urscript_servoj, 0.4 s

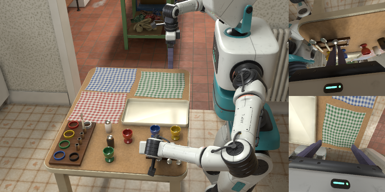R joints 92 74 -79 130 99 -99 57, 331 -298 169, 0 0 -100, 0 -100 0, 128. L joints 55 78 -79 109 -56 55 -82, 363 222 40, -2 -71 -71, 100 -3 0, 8. Torso joints 364. Base. Camera 294 1223 1017, 10 -81 -58, -99 -9 -5
servoj([1.6097, 1.2966, -1.3846, 2.2738, 1.7249, -1.7339, 0.9907]) # right
rq_move(0) # right
servoj([0.9669, 1.3632, -1.3734, 1.9030, -0.9857, 0.9622, -1.4331]) # left
rq_move(240) # left
set_torso([0.364])
set_base([0.000, 0.000, 0.0000])

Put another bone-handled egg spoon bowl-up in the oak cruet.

servoj([1.0765, 1.3478, -1.3013, 1.9373, -1.0630, 1.0879, -1.3637]) # left
rq_move(244) # left
set_base([0.000, 0.000, -0.0005])
